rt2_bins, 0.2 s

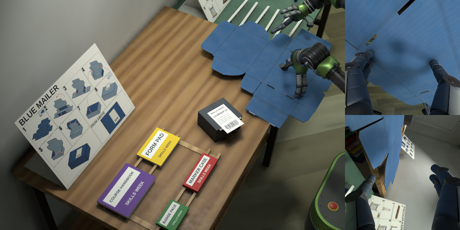R 656 -186 79, 42 90 -4, -30 18 94, 119, tips 0 -69 146, 12 67 147, -12 67 147. L 488 45 19, 9 -5 -99, 73 -68 10, 119, tips 0 69 145, 12 -68 146, -12 -67 147. Base. Camera 159 1466 1444, 34 -55 -76, -85 -53 0

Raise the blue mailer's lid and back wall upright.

0 132 145 129 131 128 139 14 128 128 128 128 128 128 128 128 128 129 128 128 128 128 128 16 128 128 128 128 128 128 128 128 128 128 128 128
